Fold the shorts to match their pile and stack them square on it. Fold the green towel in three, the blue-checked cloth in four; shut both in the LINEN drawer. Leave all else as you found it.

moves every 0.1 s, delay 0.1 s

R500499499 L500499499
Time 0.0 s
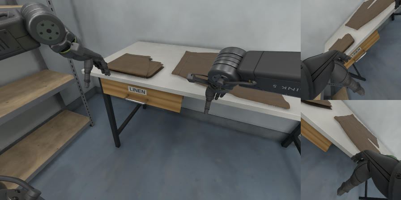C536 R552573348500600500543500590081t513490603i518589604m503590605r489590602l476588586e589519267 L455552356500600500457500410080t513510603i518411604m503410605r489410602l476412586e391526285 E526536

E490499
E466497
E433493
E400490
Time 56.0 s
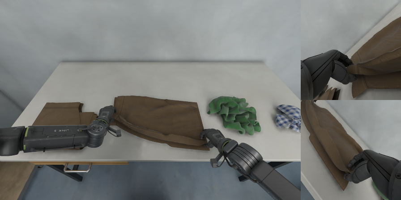C548 R560644319494598520474479594019t513523605i518555606m503555605r490556602l477558592e611600226 L452642352500588547499547412021t512478604i518444605m503444605r490443602l477442591e392577282 E500549

R499499496t500499500i500501500m500501500r500501500l501500500 L499499494t500502500i500498500m500498500r500498500l500498500
R499499493500499500500t500496500i500504500m500504500r500505500l500504500 L499499491t500503500i500496500m500497500r500497500l500496500
R499499490500498500500t500499500i500500499m500501500r500501500l500501500e501497492 L499499487i500498500l500498500
R500499484500497500500t500496500i500503500m500503500r500503500l500504500e502494486 L499500480t500503500i500497500m500497500r500498500l500497500
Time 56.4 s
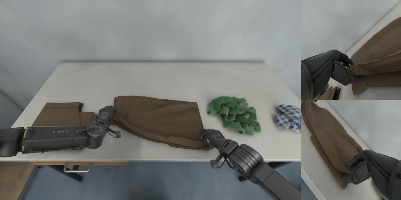C548 R560644318494598520474479594025t512520605i518558606m503558605r490558602l477560592e612599225 L452642350500588547499547412027t512480604i518441605m503441605r490440603l477439592e392577281 E500549

R500499478500497500500t500499500i500501500m500501500r499500500l500501500e501492480 L499500473
R500500474500496500500t500497500i500503500m500503500r500503500l500503500e502489478 L498500470r500498500
R500500474500496500500t500499500i500501500m500501500r500501500l500501500 L498499470t500502500i500498500m500498500r500498500l500498500
R501497479500495500500t500496500i500504500m500504500r500504500l500504500 L498497474t500503500i500497500m500497500r500497500l500497500
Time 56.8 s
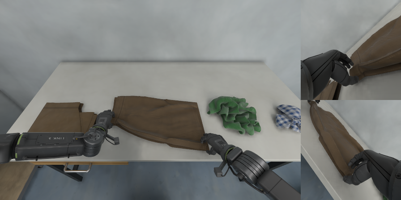C548 R560644311493598520471479593031t512518605i518561605m503561605r489561602l477563592e612597219 L452642342500588547499547412033t512483604i518438605m503438605r490438603l477436592e389577277 E500549

R501492484500495499500t500499500i500501500m500501500r500501500l500501500 L498493479t500502500i500498500m500498500l500498500
R501487489500495499500t500496500i500504500m500504500r500504500l500504500 L498488485t500504500i500497500m500497500r500497500l500497500
R500483493500495500500t500499500i500501500m500501500r500501500l500501500 L498484489t500502500i500499500m500499500l500499500
R500483495t500496500i500504500m500504500r500504500l500504500 L499484493t500503500i500497500m500497500r500497500l500497500
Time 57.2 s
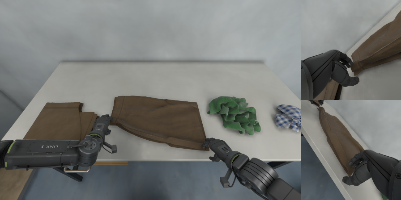C548 R561641305493598520465479591036t512515605i518564605m503564605r489564602l477566592e615590215 L451640335500588547499547412038t512486604i518435605m503435605r490435603l477433592e387577274 E500549

R500486496500497500500 L499486496m500498500l500498500
R500491498m500502500 L499491498
R500495499
L499498499
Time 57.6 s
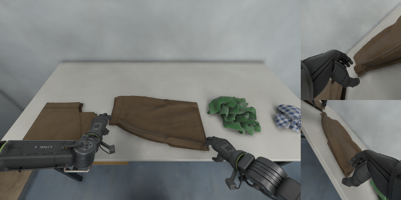C548 R561636304492598519462479590043t512512605i518567605m503568605r489568602l477570592e619585216 L451635333500588547499547412043t512489604i518432605m503432605r490432603l477430592e385575272 E500549

hold
hold
hold
R500496499e500497500 L500496499e500494502
R500490499e500490500 L500490499e500487502
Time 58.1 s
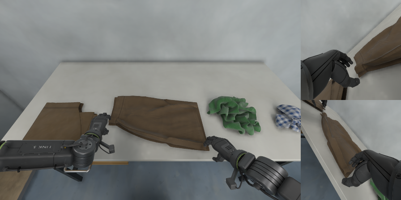C548 R561636304492598519461479590044t512511605i518568605m503568605r489568602l477570592e619585216 L451635333500588547499547412044t512489604i518432605m503432605r490432603l477430592e384574272 E500549

R500481499e500482500 L500481499e500479502
R500473499e501475501 L500472499e499475500
R500469499e502473501 L500469499e499473499
R500471499e501474501 L500471499e499474499
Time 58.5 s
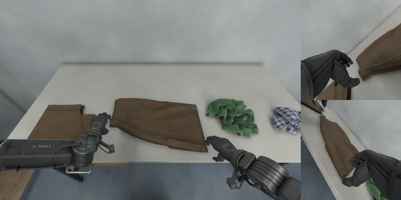C548 R561635304492598519461479590044t512511605i518568605m503568605r489568602l477570592e619586216 L451634333500588547499547412044t512489604i518432605m503432605r490432603l477430592e384575272 E500549

R500473499e500475501 L500473499e500475500
R500476499e500476500 L500476499e500476500
R500476499e500476500 L500477499e500476500
R500476499e500476500 L500477499e500476500
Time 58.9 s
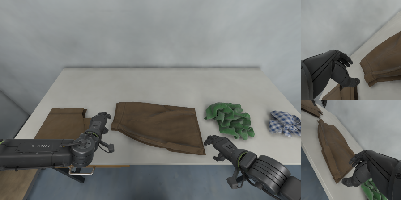C548 R561634304492598519461479590044t512511605i518568605m503568605r489568602l477570592e619585216 L451633333500588547499547412044t512489604i518432605m503432605r490432603l477430592e384574272 E500549

R500478499e499477500 L500477499e501476500
R499483499e498480500 L500482499e502479501
Re498489500
hold
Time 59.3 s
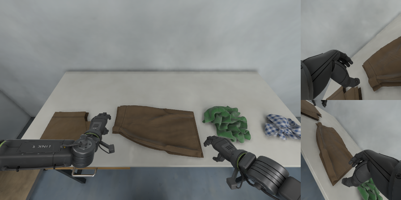C548 R561636304492598519461479590044t512511605i518568605m503568605r489568602l477570592e619586216 L451635333500588547499547412044t512489604i518432605m503432605r490432603l477430592e384575272 E500549

hold
hold
hold
B500501499
B501507495
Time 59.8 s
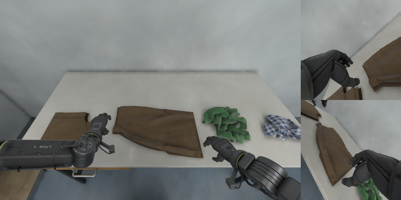C548 R561636304492598519461479590044t512511605i518568605m503568605r489568602l477570592e619585216 L451635333500588547499547412044t512489604i518432605m503432605r490432603l477430592e385574272 E500549

R500499499 B503516488
B506527480
B508537472
B511545466
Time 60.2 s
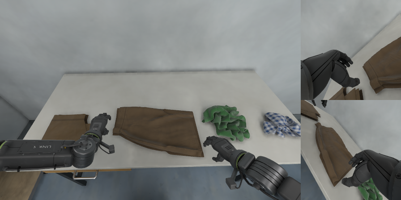C548 R560636304492598519462479590044t512511605i518568605m503568605r489568602l477570592e617585217 L450635333500588547499547412044t512489604i518432605m503432605r490432603l477430592e383574273 E500549

B512552460
B514558456
B515562452
B516564450
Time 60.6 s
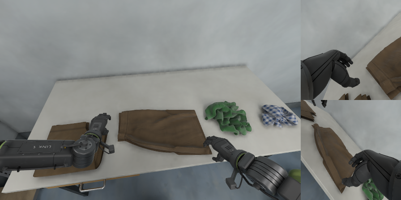C548 R560636304492598519461479590044t512511605i518568605m503568605r489568602l477570592e618585217 L450635333500588547499547412044t512489604i518432605m503432605r490432603l477430592e384574272 E500549

B516565450
B515565451
B515563452
B514559455
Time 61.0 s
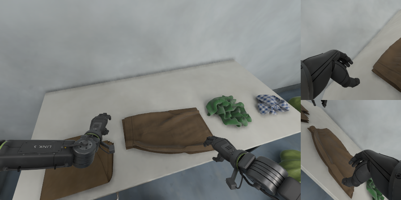C548 R561636304492598519461479590044t512511605i518568605m503568605r489568602l477570592e619585216 L451635333500588547499547412044t512489604i518432605m503432605r490432603l477430592e385574272 E500549

B513553460
B510545465
B508537471
B506528478
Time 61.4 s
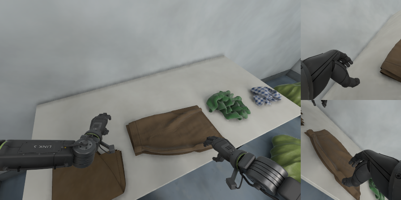C548 R561636304492598519461479590044t512511605i518568605m503568605r489568602l477570592e618585215 L451635333501588547499547412044t512489604i518432605m503432605r490432603l477430592e384574274 E500549

B504518486
L502499499 B502508494
hold
hold
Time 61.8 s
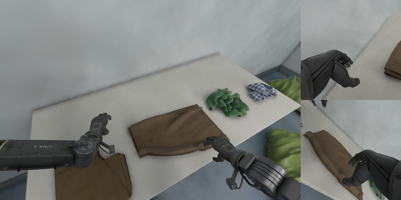C548 R561636304492598519461479590044t512511605i518568605m503568605r489568602l477570592e620585216 L451635332501588547499547412044t512489604i518432605m503432605r490432603l477430592e386574272 E500549

hold
hold
hold
hold
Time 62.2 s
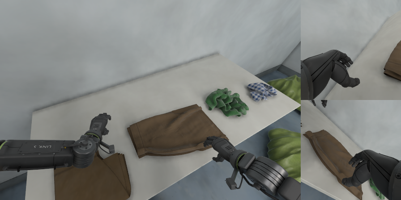C548 R560636304492598519461479590044t512511605i518568605m503568605r489568602l477570592e618585216 L451635333500588547499547412044t512489604i518432605m503432605r490432603l477430592e384574272 E500549

hold
hold
hold
R496499499499501504500
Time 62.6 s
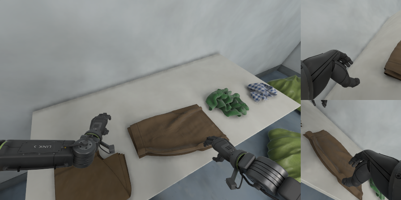C548 R561636304492598519461479590044t512511605i518568605m503568605r489568602l477570592e619585216 L451635333500588547499547412044t512489604i518432605m503432605r490432603l477430592e385574272 E500549

R488498499498503510500
R479495500495505518500e499505505
R470492500492508527500e499507509
R461487501489510536500e500507513
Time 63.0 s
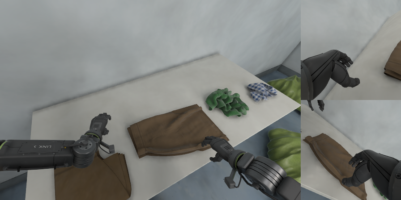C548 R557636304483597517466478592044t512511605i518568605m503568605r489568602l477570592e618586217 L451635333500588547499547412044t512489604i518432605m503432605r490432603l477430592e385574272 E500549

R454481502485513544500e498511514
R449473503480514552500e496513517
R446465504474515559500e496514520
R447457506467516565500e496514524
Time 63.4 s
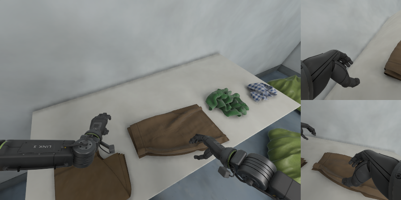C548 R540629304440580507490484598044t512511605i518568605m503568605r489568602l477570592e617590221 L451635333500588547499547412044t512489604i518432605m503432605r490432603l477430592e385574272 E500549

R452450509460515570500e496514527
R459446513453514574500e495513530
R467445518446512576500e495512534
R476449523440510577500e495510537
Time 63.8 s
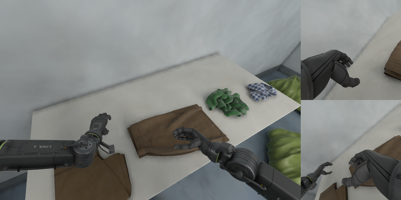C548 R522611307401513500504530595044t512511605i518568605m503568605r489568602l477570592e615595230 L451635333500588547499547412044t512489604i518432605m503432605r490432603l477430592e385574272 E500549

R484456528434507577500e495507540
R490467532429504576500e494504542
R494481536425502575500e494501544
R495496537423501572500e494499544
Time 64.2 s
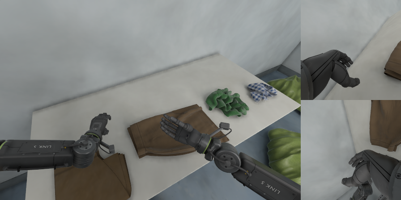C548 R515592317428438533458575550044t512511605i518568605m503568605r489568602l477570592e613599243 L451635333500588547499547412044t512489604i518432605m503432605r490432603l477430592e385574272 E500549

R495510535423501569500e494495544
R494523531423502565500e494491543
R494533525424504561500e495486542
R494540519426508556500e495484540
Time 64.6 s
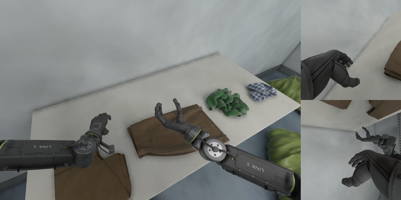C548 R515594332479460589406533493044t512511605i518568605m503568605r489568602l477570592e611598258 L451635332500588547499547412044t512489604i518432605m503432605r490432603l477430592e385574272 E500549

R496544513430512551500e496481538
R499545507434516546500e496479536
R504544503439521540500e497477533
R508540500445524535500e497476530
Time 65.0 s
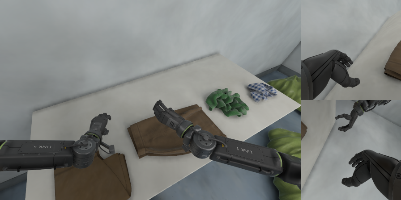C548 R513610337493528596404471502044t512511605i518568605m503568605r489568602l477570592e609592271 L451635332500588547499547412044t512489604i518432605m503432605r490432603l477430592e385574272 E500549

R512537498451527529500e497477526
R515532496458528524500e496478523
R517527495465528519500e497480519
R517522495472526515500e498481516
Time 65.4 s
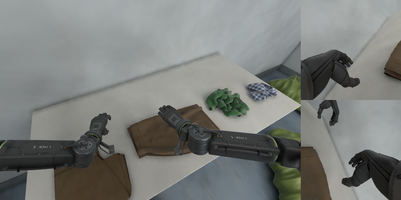C548 R516626337493580560429454554044t512511605i518568605m503568605r489568602l477570592e608584280 L451635332500588547499547412044t512489604i518432605m503432605r490432603l477430592e385574272 E500549

R516517496478523511500e498484513
R514513497483519508500e498487511
R511509497488514505500e499490508
R508505498493509503500e498494505
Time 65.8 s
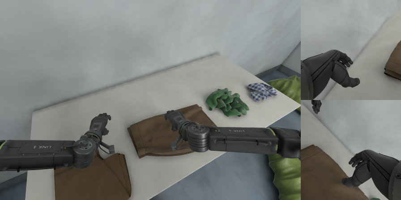C548 R523635335492595530461469587044t512511605i518568605m503568605r489568602l477570592e607579285 L451635332500588547499547412044t512489604i518432605m503432605r490432603l477430592e385574272 E500549

hold
hold
hold
R497500497499502500500 L502500501499503501500
